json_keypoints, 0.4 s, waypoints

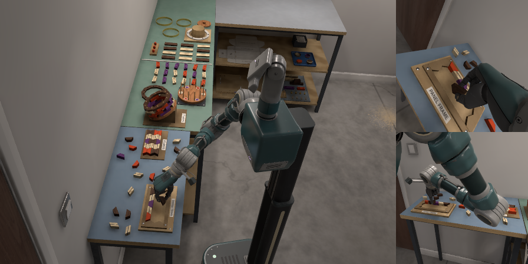R 432 -41 70, 4 1 -100, 97 24 4, 5, tips 15 34 124, 16 63 126, 7 44 64, -10 41 57, -21 41 51. Base. Camera 570 1023 1433, -18 -72 -67, -98 20 5
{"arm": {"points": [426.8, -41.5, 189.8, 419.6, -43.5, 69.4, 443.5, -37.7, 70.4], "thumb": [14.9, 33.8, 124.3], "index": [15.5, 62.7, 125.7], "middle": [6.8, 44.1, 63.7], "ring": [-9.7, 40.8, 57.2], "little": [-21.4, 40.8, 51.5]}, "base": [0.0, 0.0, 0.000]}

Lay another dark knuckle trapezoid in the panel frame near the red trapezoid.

{"arm": {"points": [457.8, 19.2, 177.9, 451.7, 19.0, 57.6, 471.3, 15.0, 58.3], "thumb": [15.9, 46.1, 120.7], "index": [17.2, 50.7, 122.3], "middle": [6.8, 44.8, 63.0], "ring": [-9.6, 40.8, 57.3], "little": [-21.4, 41.7, 51.3]}, "base": [-0.2, 0.4, 0.000]}
